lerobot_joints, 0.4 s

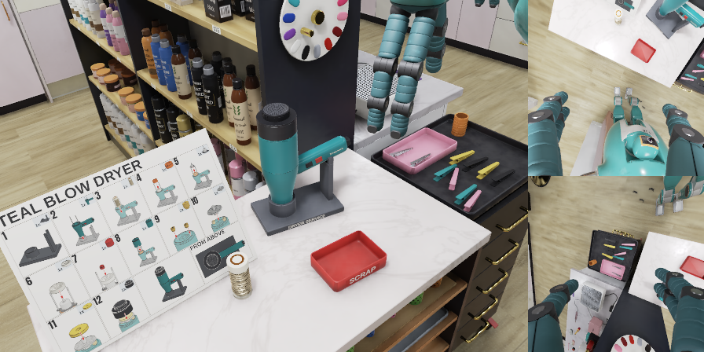R joints 140 0 102 64 50 110 47, 462 -316 511, -8 -31 -95, 7 95 -32, 107, tips 0 -62 146, 12 62 147, -12 62 147. L joints 134 52 -81 65 -58 115 -42, 459 145 511, 0 0 -100, 0 -100 0, 126, tips 0 75 145, 12 -74 147, -12 -74 147. Torso joints 478. Base. Camera 340 586 735, 47 -64 -60, -84 -54 -8
{"right_j1.pos": 140.0, "right_j2.pos": 0.5, "right_j3.pos": 102.2, "right_j4.pos": 63.6, "right_j5.pos": 50.3, "right_j6.pos": 109.6, "right_j7.pos": 47.2, "right_grip.pos": 85, "right_thumb_x.pos": 0.0, "right_thumb_y.pos": -61.9, "right_thumb_z.pos": 146.0, "right_index_x.pos": 11.5, "right_index_y.pos": 62.0, "right_index_z.pos": 147.1, "right_middle_x.pos": -11.5, "right_middle_y.pos": 62.0, "right_middle_z.pos": 147.1, "left_j1.pos": 133.9, "left_j2.pos": 51.7, "left_j3.pos": -81.5, "left_j4.pos": 64.6, "left_j5.pos": -58.5, "left_j6.pos": 115.0, "left_j7.pos": -41.6, "left_grip.pos": 100, "left_thumb_x.pos": 0.0, "left_thumb_y.pos": 75.1, "left_thumb_z.pos": 145.4, "left_index_x.pos": 11.5, "left_index_y.pos": -74.1, "left_index_z.pos": 146.5, "left_middle_x.pos": -11.5, "left_middle_y.pos": -74.1, "left_middle_z.pos": 146.5, "t1.pos": 478.2, "forward.pos": 0.0, "left.pos": 0.0, "turn_left.pos": 0.0}

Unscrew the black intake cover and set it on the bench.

{"right_j1.pos": 126.0, "right_j2.pos": -12.7, "right_j3.pos": 92.0, "right_j4.pos": 60.4, "right_j5.pos": 31.0, "right_j6.pos": 103.1, "right_j7.pos": 58.6, "right_grip.pos": 81, "right_thumb_x.pos": 0.0, "right_thumb_y.pos": -59.1, "right_thumb_z.pos": 145.9, "right_index_x.pos": 11.5, "right_index_y.pos": 59.0, "right_index_z.pos": 146.1, "right_middle_x.pos": -11.5, "right_middle_y.pos": 59.0, "right_middle_z.pos": 146.1, "left_j1.pos": 134.1, "left_j2.pos": 51.8, "left_j3.pos": -81.4, "left_j4.pos": 64.6, "left_j5.pos": -58.5, "left_j6.pos": 115.0, "left_j7.pos": -41.6, "left_grip.pos": 100, "left_thumb_x.pos": 0.0, "left_thumb_y.pos": 75.2, "left_thumb_z.pos": 145.4, "left_index_x.pos": 11.5, "left_index_y.pos": -74.1, "left_index_z.pos": 146.5, "left_middle_x.pos": -11.5, "left_middle_y.pos": -74.1, "left_middle_z.pos": 146.5, "t1.pos": 477.8, "forward.pos": 0.0, "left.pos": 0.0, "turn_left.pos": 0.0}
